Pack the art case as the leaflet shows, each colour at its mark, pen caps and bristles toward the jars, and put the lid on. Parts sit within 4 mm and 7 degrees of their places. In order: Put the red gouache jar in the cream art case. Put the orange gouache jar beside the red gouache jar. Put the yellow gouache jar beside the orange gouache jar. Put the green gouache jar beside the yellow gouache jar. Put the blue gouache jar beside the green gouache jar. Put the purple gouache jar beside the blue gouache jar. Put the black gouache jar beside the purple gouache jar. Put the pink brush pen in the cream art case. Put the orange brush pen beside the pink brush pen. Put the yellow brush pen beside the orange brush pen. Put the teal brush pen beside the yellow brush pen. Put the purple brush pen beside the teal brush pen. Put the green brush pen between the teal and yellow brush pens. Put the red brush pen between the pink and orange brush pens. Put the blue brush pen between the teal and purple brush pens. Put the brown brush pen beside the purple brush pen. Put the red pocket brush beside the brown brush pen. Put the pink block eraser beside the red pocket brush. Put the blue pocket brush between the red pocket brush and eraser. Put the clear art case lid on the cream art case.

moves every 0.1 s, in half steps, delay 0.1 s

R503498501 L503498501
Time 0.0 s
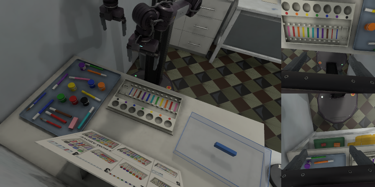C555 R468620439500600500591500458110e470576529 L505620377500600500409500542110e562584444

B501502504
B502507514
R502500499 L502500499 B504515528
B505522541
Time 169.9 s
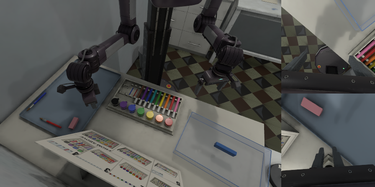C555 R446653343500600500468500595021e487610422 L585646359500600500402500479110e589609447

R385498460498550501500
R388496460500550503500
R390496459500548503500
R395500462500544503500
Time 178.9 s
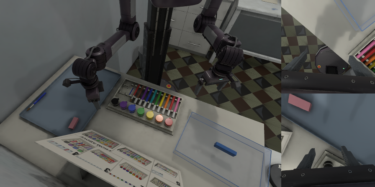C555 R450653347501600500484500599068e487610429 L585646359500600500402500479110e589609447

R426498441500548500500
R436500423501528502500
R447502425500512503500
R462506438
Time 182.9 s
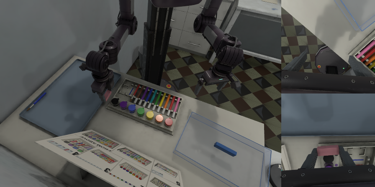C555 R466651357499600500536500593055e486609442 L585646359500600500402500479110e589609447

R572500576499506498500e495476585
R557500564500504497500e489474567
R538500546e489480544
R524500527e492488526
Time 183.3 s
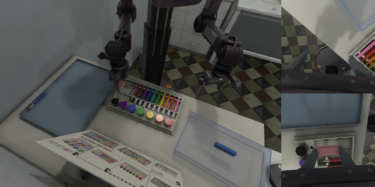C555 R480651372500600500540500592055e485604461 L585645360500600500402500479110e589609447

R513500513e497496510
R504500505500500500500e500500503
hold
hold
hold
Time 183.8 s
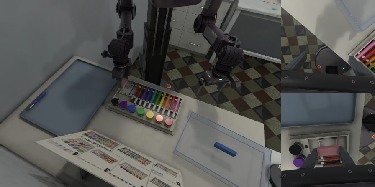C555 R482651374500600500540500592055e484602465 L585646359500600500402500479110e589609447

hold
hold
R498500501
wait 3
R501504502500500503500
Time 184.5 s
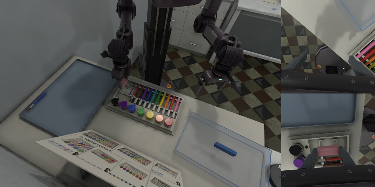C555 R482651374500600500540500592055e484602464 L585646359500600500402500479110e589609447

R501512502501500507500
R500522503501500512500
R498528501500500513500
R500530500498500514500
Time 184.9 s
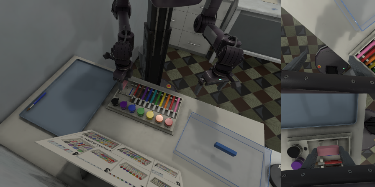C555 R482655374493600500540502592055e478602464 L585646359500600500402500479110e589609447

R501530502498500514500
R501522502499500508500
R502514503500500503500
R505508504
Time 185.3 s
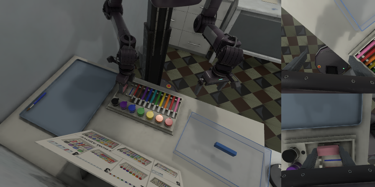C555 R482661374485599500539506592055e466601461 L585646359500600500402500479110e589609447

hold
R504500502
R504502502499500496500
R501502502499500493500
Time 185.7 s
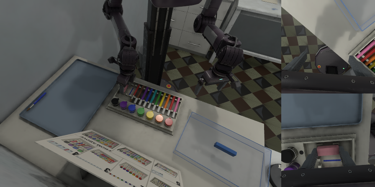C555 R482662374486599500539506592055e466601461 L585646359500600500402500479110e589609447

R501502502500500490500
R501502502500500490500
R498502501500500490500
R498502501500500490500
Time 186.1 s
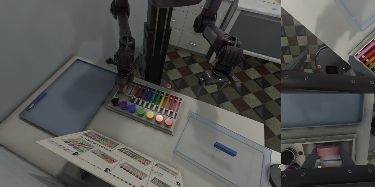C555 R482662374493600500540503592055e476602464 L585646359500600500402500479110e589609447

R500502503500500490500
R500502503
R500502503500500497500
hold
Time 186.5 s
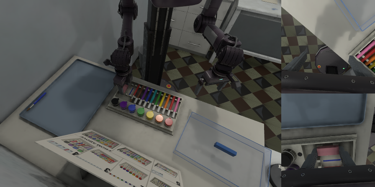C555 R482663374499600500539500592055e487602465 L585646359500600500402500479110e589609447

hold
hold
R498498501500500500514
R498498501500500500508
R501500502
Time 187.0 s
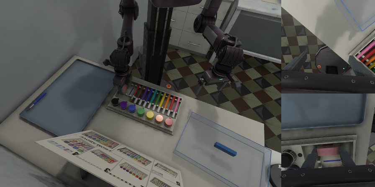C555 R482663374500600500540500592055e488602464 L585646359500600500402500479110e589609447

hold
hold
hold
R501496502
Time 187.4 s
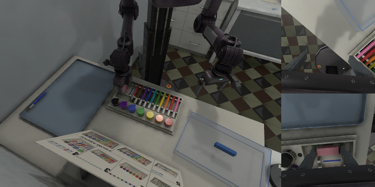C555 R482663374500600500540500592063e488602464 L585646359500600500402500479110e589609447

R501492502
R498482501
R498472501
R495466496497506500500
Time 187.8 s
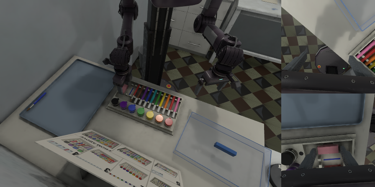C555 R482661374500600500540500592063e488602464 L585646359500600500402500479110e589609447

R485464491497516500500
R469466476496534501500
R448474459491554502500
R426484446488572501460
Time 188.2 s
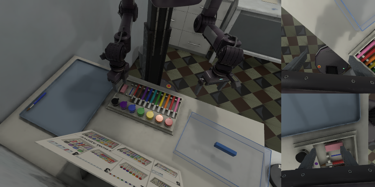C555 R476653370499600497557503582063e487603462 L585646359500600500402500479110e589609447

R409490439486586501460
R399490439483594498460
R393492444482596496500
R393494454483596498460
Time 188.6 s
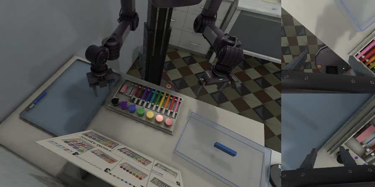C555 R456651357495599488596508528052e488608449 L585646359500600500402500479110e589609447

R396494464486598495471
R402494478487598493500
R411496493488596491500
R421496506490596490500
